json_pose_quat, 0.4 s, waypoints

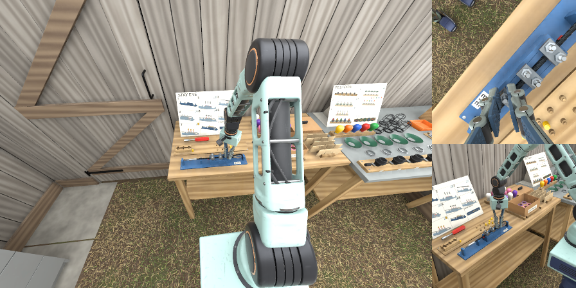R 511 -6 80, 1 0 -100, 57 82 0, 12. Base. Camera -1 126 726, 68 -8 -73, -12 -99 0
{"arm": {"position": [0.511, -0.006, 0.080], "rotation": [0.005, 0.299, 0.954, 0.001], "gripper": 0.012}, "base": [0.000, 0.000, 0.000]}

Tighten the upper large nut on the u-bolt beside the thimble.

{"arm": {"rotation": [0.004, 0.216, 0.976, 0.002], "gripper": 0.027}}
